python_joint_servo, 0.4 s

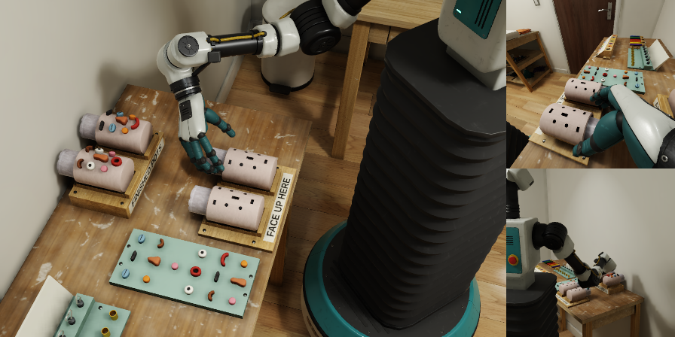R joints 29 21 71 71 -98 -30, 470 -215 98, -44 45 -77, 71 71 1, 90, tips 15 -5 124, 21 99 126, 4 100 125, -13 100 122, -27 98 106. Torso joints 446. Base. Camera 857 549 1107, -32 -53 -78, -86 51 1
arm.servo_j([0.499, 0.365, 1.239, 1.247, -1.702, -0.515])
arm.gripper.move(0.090)
arm.move_thumb(0.015, -0.005, 0.124)
arm.move_index(0.021, 0.099, 0.126)
arm.move_middle(0.004, 0.100, 0.125)
arm.move_ring(-0.013, 0.100, 0.122)
arm.move_little(-0.027, 0.098, 0.106)
torso.move(0.446)
base.move(0.000, 0.000, 0.000)

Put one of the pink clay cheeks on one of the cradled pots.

arm.servo_j([0.507, 0.366, 1.232, 1.247, -1.705, -0.516])
arm.move_little(-0.027, 0.099, 0.105)
